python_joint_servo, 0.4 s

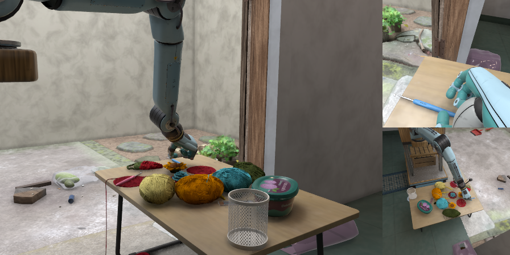R joints -15 78 20 87 13 -31 12, 896 327 26, 5 50 -86, 100 -9 0, 12, tips 18 28 106, 17 67 108, 7 43 74, -10 40 66, -21 39 60. Torso joints 358. Camera 236 -737 349, 55 82 -17, 83 -55 0
arm.servo_j([-0.263, 1.363, 0.348, 1.511, 0.233, -0.538, 0.209])
arm.gripper.move(0.012)
arm.move_thumb(0.018, 0.028, 0.106)
arm.move_index(0.017, 0.067, 0.108)
arm.move_middle(0.007, 0.043, 0.074)
arm.move_ring(-0.010, 0.040, 0.066)
arm.move_little(-0.021, 0.039, 0.060)
torso.move(0.358)

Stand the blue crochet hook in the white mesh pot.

arm.servo_j([-0.271, 1.422, 0.349, 1.442, 0.204, -0.510, 0.201])
arm.gripper.move(0.013)
arm.move_thumb(0.018, 0.027, 0.106)
arm.move_index(0.017, 0.067, 0.107)
arm.move_ring(-0.010, 0.041, 0.066)
arm.move_little(-0.021, 0.039, 0.059)
